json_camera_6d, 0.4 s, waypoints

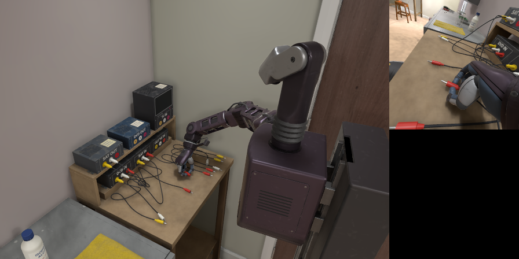R -31 201 1228, 20 95 26, -78 31 -54, 2, tips 14 28 90, 15 47 91, 6 37 55, -8 33 50, -18 33 45. Base. Camera 1619, 3 -86 -51
{"arm": {"position": [-0.031, 0.201, 1.228], "rotation": [0.589, 0.096, -0.802, -0.784, 0.310, -0.538], "gripper": 0.002, "thumb": [0.014, 0.028, 0.090], "index": [0.015, 0.047, 0.091], "middle": [0.006, 0.037, 0.055], "ring": [-0.008, 0.033, 0.050], "little": [-0.018, 0.033, 0.045]}, "base": [0.000, 0.000, 0.000]}

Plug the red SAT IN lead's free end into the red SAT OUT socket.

{"arm": {"position": [-0.060, 0.142, 1.173], "rotation": [0.201, 0.165, -0.966, -0.953, 0.262, -0.153], "gripper": 0.000, "thumb": [0.017, 0.036, 0.086], "index": [0.017, 0.039, 0.087], "middle": [0.006, 0.038, 0.053], "ring": [-0.008, 0.034, 0.048], "little": [-0.018, 0.034, 0.043]}, "base": [0.000, 0.000, 0.000]}
